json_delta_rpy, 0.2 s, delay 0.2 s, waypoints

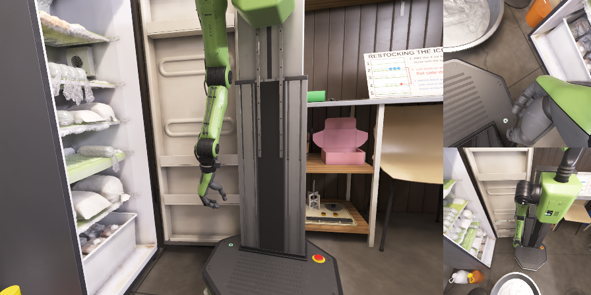R 38 -181 509, -43 46 -77, 32 -72 -61, 25, tips 15 27 124, 21 67 125, 4 67 126, -13 68 122. Base. Camera 834 121 882, -93 -33 -19, -33 94 -5

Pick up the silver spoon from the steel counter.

{"arm": {"position": {"x": 0.1, "y": -0.7, "z": -0.2}, "rotation": {"roll": 0.2, "pitch": 0.0, "yaw": 0.1}, "thumb": {"thumb_x": 0.4, "thumb_y": -0.7, "thumb_z": 0.0}, "index": {"index_x": -0.2, "index_y": -0.2, "index_z": -0.7}, "middle": {"middle_x": 0.0, "middle_y": -0.2, "middle_z": -0.2}, "ring": {"ring_x": -0.1, "ring_y": 0.5, "ring_z": 0.0}}, "base": {"forward": 0.0, "left": 0.0, "turn_left": -3.0}}
